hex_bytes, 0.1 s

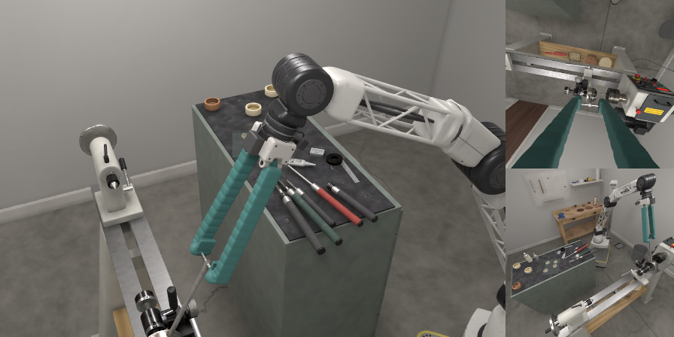R -92 793 738, -43 88 -19, 45 2 -89, 59. Camera 1262, 0 60 80, 100 1 0

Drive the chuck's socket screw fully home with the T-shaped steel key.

76B7F380C7E77D880BBD1
